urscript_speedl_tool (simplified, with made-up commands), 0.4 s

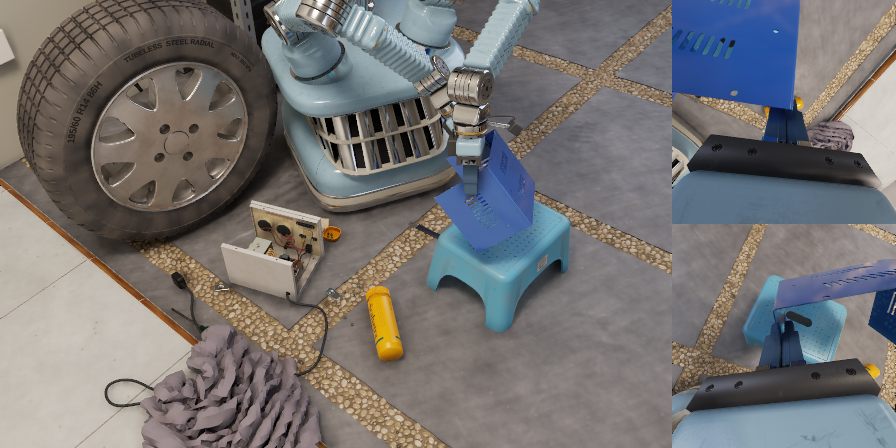R 297 1016 1243, 59 73 -35, -26 -24 -93, 6. L 231 965 1060, 5 96 -26, -26 -24 -93, 6. Camera 1356, -4 71 71, 100 6 0

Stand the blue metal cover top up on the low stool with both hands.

right: speedl(in_tool([0.130, -0.024, 0.114, -0.29, 0.31, 0.59]), a=5)
right: rq_move(255)
left: speedl(in_tool([0.050, -0.049, 0.051, 0.09, 0.32, 0.63]), a=5)
left: rq_move(254)
